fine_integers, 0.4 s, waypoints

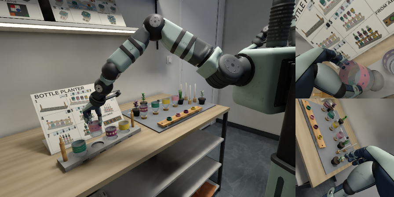R 389 -234 1133, 1 0 -100, 64 76 1, 81, tips 13 -10 103, 18 89 104, 3 90 105, -11 90 102. L 285 700 935, 0 0 -100, -67 -75 1, 48, tips 13 -8 105, 20 -68 105, 5 -68 105, -8 -36 47. Base. Camera -389 629 1218, 93 -25 -28, -28 -96 -5
38853,-23403,113264,10761,29440,45,8060,1252,-1035,10329,1774,8898,10427,331,8962,10528,-1054,8989,10218,28536,69975,93493,29304,-11177,-48,4771,1256,-785,10458,1988,-6784,10527,541,-6846,10510,-821,-3591,4714,0,0,0

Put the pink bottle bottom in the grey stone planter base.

38876,-23504,113230,10767,29448,65,8060,1251,-1032,10330,1776,8897,10428,329,8961,10529,-1056,8988,10219,28735,70458,89054,29688,-10419,-49,3273,1347,-2272,10340,1941,-5968,10437,530,-6294,10385,-819,-3551,4708,-3,4,4
